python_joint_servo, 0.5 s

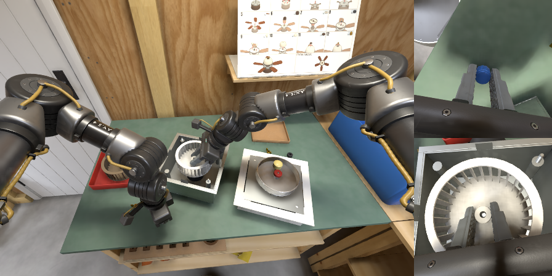R joints 95 11 -122 92 -22 7 -93, 537 47 102, 3 59 -81, 100 -6 0, 22. L joints 89 16 -121 124 -64 -18 134, 362 146 23, 0 0 -100, 87 49 0, 21. Torso joints 772. Base. Head 0 47. Camera 130 0 648, 68 0 -73, 0 -100 0
right.servo_j([1.655, 0.196, -2.137, 1.602, -0.390, 0.119, -1.618])
right.gripper.move(0.022)
left.servo_j([1.545, 0.285, -2.115, 2.172, -1.115, -0.323, 2.332])
left.gripper.move(0.021)
torso.move(0.772)
base.move(0.000, 0.000, 0.000)
head.move(0.001, 0.819)

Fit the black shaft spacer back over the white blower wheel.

right.servo_j([1.657, 0.197, -2.137, 1.603, -0.391, 0.117, -1.619])
right.gripper.move(0.000)
left.servo_j([1.741, 0.510, -2.066, 2.319, -1.165, -0.160, 2.252])
left.gripper.move(0.000)
